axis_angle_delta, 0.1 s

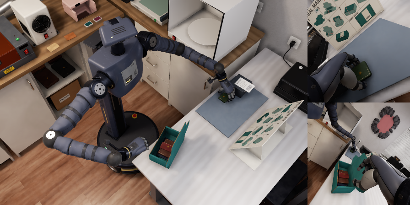R 416 -281 1053, 9 41 -91, 20 88 42, 17, tips 15 24 125, 15 69 125, 6 43 75, -10 40 66, -22 39 59. L 571 421 823, 0 0 -100, -98 18 0, 63, tips 15 -8 125, 21 -85 126, 4 -86 125, -13 -84 121, -28 -82 110. Base. Camera 869 -772 2418, -34 45 -82, 81 59 -1

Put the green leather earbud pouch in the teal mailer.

right position: 0.0 0.0 0.0; thumb: 0.0 0.0 -0.1; index: 0.0 0.0 0.0; middle: 0.0 0.0 0.0; ring: 0.0 0.0 0.0; little: 0.1 0.0 0.0
left position: 0.0 0.0 -0.1; rotation: -0.06 1.00 -0.01 0.2; gripper: 4.7; thumb: 0.0 -0.9 0.0; index: 0.0 0.8 0.0; middle: 0.0 0.8 0.0; ring: 0.0 0.8 0.0; little: 0.0 0.2 0.0
base: 0.0 0.0 0.0
